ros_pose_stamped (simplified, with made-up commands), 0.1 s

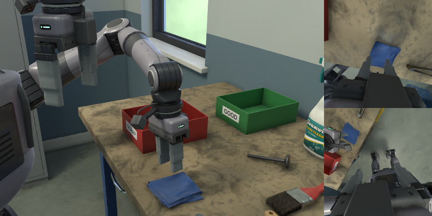R 337 57 305, 0 0 -100, 0 -100 0, 94. L 452 242 68, 7 -4 -100, 81 -59 8, 40. Camera 644 -379 485, -30 87 -39, 95 32 0
right_pose: {position: {x: 0.3365, y: 0.0567, z: 0.3046}, orientation: {x: 1.000, y: 0.000, z: -0.001, w: 0.000}}
right_gripper: {position: 0.0940}
left_pose: {position: {x: 0.4519, y: 0.2421, z: 0.0678}, orientation: {x: 0.890, y: 0.454, z: 0.023, w: 0.032}}
left_gripper: {position: 0.0401}

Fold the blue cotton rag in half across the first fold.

right_pose: {position: {x: 0.3365, y: 0.0565, z: 0.3045}, orientation: {x: 1.000, y: 0.000, z: -0.001, w: 0.000}}
left_pose: {position: {x: 0.4520, y: 0.2421, z: 0.0678}, orientation: {x: 0.890, y: 0.454, z: 0.022, w: 0.032}}
